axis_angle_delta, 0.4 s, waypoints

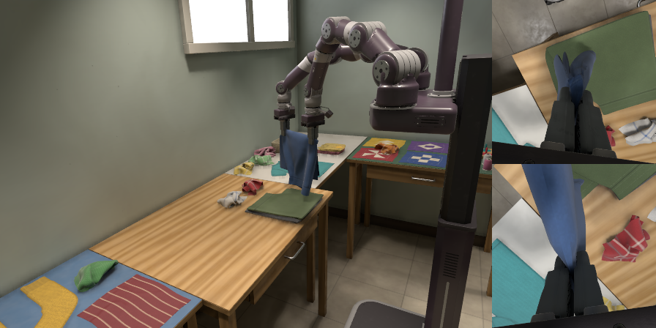R 609 -167 1093, 0 0 -100, 50 87 0, 9. L 424 -68 1092, 1 0 -100, 50 86 0, 8. Base. Camera -107 1273 1485, 53 -79 -32, -84 -54 -7

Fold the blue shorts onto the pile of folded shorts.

right position: 0.0 0.0 0.1; rotation: -0.98 -0.18 -0.08 0.3; gripper: 0.6
left position: 0.0 0.0 0.1; rotation: -0.24 -0.61 -0.76 0.3; gripper: 0.4
base: 0.0 0.0 0.0
